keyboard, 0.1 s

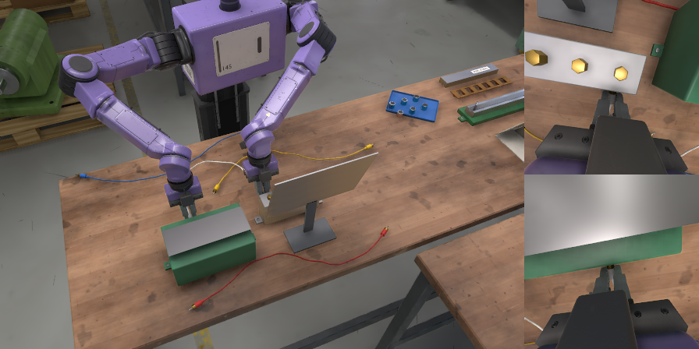R -220 1007 705, 6 98 -17, -93 0 -36, 12. L -5 1006 791, 7 98 -17, -93 0 -36, 12. Base. Camera 1069, -1 76 65, 100 1 0

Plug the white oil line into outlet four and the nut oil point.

R> x12 L> x12
